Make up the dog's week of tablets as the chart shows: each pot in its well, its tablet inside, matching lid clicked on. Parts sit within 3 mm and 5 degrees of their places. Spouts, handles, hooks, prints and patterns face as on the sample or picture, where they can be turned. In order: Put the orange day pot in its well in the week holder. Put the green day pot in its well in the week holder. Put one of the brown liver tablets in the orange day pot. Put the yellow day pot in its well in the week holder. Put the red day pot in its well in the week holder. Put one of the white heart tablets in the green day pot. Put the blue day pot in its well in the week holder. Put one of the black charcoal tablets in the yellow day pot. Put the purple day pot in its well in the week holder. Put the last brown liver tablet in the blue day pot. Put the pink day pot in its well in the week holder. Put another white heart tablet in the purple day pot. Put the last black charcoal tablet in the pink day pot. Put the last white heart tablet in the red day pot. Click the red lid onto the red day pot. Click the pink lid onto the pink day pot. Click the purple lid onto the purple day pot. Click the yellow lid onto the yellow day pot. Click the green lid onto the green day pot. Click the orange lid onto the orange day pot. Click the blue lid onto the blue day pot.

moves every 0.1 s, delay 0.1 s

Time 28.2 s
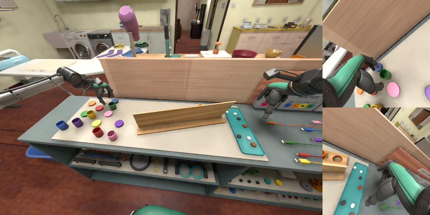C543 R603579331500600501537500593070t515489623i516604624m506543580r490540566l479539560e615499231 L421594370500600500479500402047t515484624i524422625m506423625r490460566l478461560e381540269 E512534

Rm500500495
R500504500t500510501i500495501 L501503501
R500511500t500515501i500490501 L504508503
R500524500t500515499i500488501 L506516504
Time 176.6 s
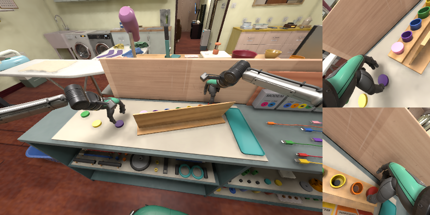C543 R562593365500600500500500600052t515501624i515593626m506544574r490540566l478540559e604542266 L444598340501600500476500403055t515488624i524419626m507418625r490459566l478461559e376537258 E512534

hold
L500499500500500500500
hold
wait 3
L500507500
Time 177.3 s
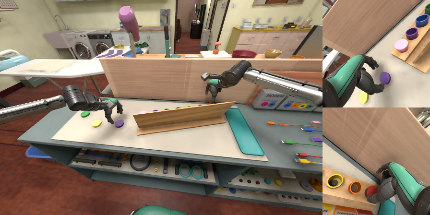C543 R563593365500600500503500600052t515501624i515593626m506544574r490540566l478540559e604541265 L442598340500600500479500402055t515488624i524419626m507418625r490459566l478461559e376537257 E512534

L500515499
L500523499
L500526499t500497500i500503500m500503500
L500522499t500495500i500505500m500505500
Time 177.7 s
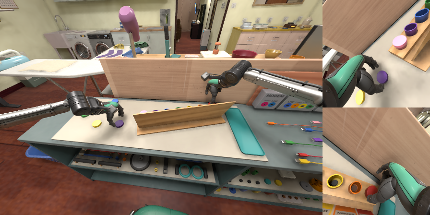C543 R563593365500600500503500600052t515501624i515593626m506544574r490540566l478540559e604541266 L442605340500600500479500402055t515488624i524419626m507418625r490459566l478461559e376538258 E512534

L500515499i500505500
L499507500t500496500i500505500m500505500
Lt500496500i500505500m500505500
L500500500t500496500i500506500m500505500
